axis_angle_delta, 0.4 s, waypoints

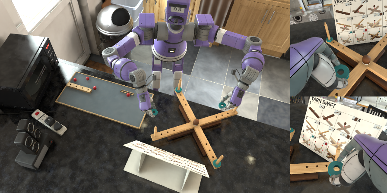R 624 -146 212, 3 42 -91, 100 -9 0, 24, tips 16 19 125, 15 71 125, 7 45 63, -11 43 56. L 570 253 201, -6 -42 -91, -99 15 0, 23, tips 16 -20 124, 15 -71 125, 7 -45 63, -10 -43 56. Base. Camera 1300 -198 1345, -57 0 -82, 0 100 1

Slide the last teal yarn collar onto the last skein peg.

right position: 7.1 0.9 1.3; rotation: -0.78 -0.06 -0.62 0.7; gripper: 0.8; thumb: 0.1 1.4 -0.3; index: 0.1 -1.1 -0.2; middle: 0.0 0.0 0.0
left position: -1.9 7.1 3.0; rotation: 0.30 0.92 -0.25 0.3; gripper: 0.7; thumb: 0.1 -1.0 -0.2; index: 0.1 0.9 -0.2; middle: 0.0 0.0 0.1; ring: 0.0 0.0 0.0
base: 0.0 0.0 0.0
